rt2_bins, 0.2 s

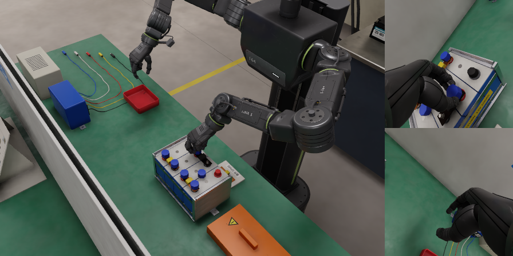R 465 -286 269, 0 0 -100, 100 1 0, 21, tips 13 16 105, 13 62 105, 5 36 62, -8 34 56, -18 33 50. L 461 49 154, -2 1 -100, -95 30 2, 20, tips 11 -23 104, 20 -55 105, 5 -55 105, -8 -36 47, -18 -35 43. Base. Camera 959 684 1055, -42 -57 -71, -80 60 0

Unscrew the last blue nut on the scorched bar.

0 128 128 128 128 128 128 190 128 128 128 128 128 128 128 128 128 128 128 128 128 128 128 128 126 127 127 131 164 239 128 128 128 128 128 128 128 128 128 128 128 128 128 128 128 128 128 128
